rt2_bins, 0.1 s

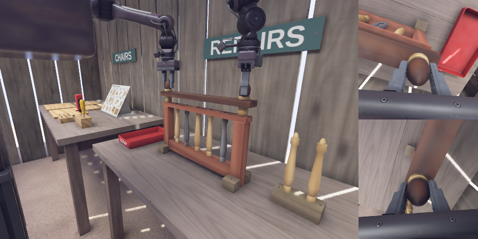R 538 -269 353, 0 0 -100, 93 38 0, 34. L 569 149 353, 0 0 -100, -17 99 0, 34. Base. Camera -38 -539 406, 68 69 -25, 71 -71 0

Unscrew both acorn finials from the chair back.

0 128 128 128 128 128 128 149 128 127 128 128 128 130 148 128 128 128
